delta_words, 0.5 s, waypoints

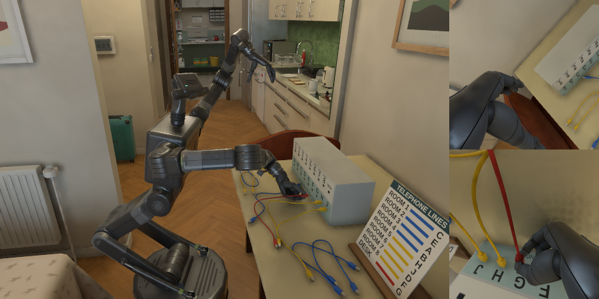R 323 704 1109, 82 3 -58, -4 100 -1, 0, tips 16 38 124, 17 59 125, 7 45 63, -10 43 56, -22 42 51. L 171 291 1502, 0 100 0, -99 0 15, 96, tips 15 12 123, 21 -106 124, 4 -106 125, -13 -107 122, -28 -104 102. Base. Camera 1557, -1 40 92, 100 2 0

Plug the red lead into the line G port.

R right 16 down 7 away 1 tipaway 0 open 1t503526488i504474487m500500500r500500500l501500501 L left 1 B500500500
